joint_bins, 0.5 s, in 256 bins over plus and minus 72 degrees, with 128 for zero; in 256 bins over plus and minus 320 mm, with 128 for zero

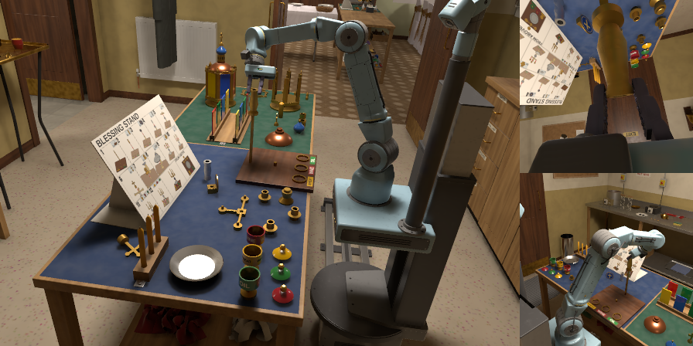R joints 30 19 17 87 1 103 41, 528 -24 301, 2 63 -77, -100 3 0, 27. Torso joints 413. Base. Camera 342 1343 731, 9 -87 -48, -99 -13 6

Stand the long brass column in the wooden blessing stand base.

131 129 132 131 129 124 129 64 128 128 128 128
